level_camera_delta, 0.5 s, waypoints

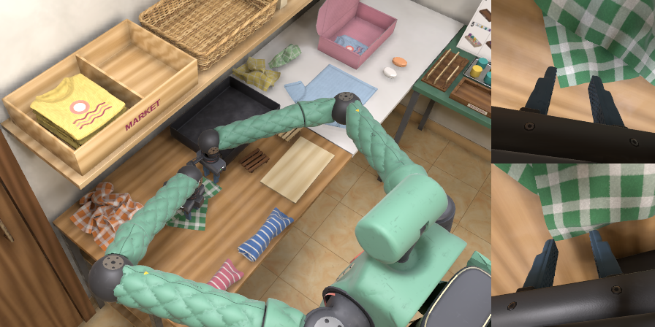R -74 1605 1156, 0 100 0, -73 0 68, 40. L -137 1599 993, 0 100 0, 48 0 88, 40. Base. Camera 2474, 3 80 61, 100 -4 0

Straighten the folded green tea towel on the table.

R506518491500499500500 L530524495500461500500 B500500500
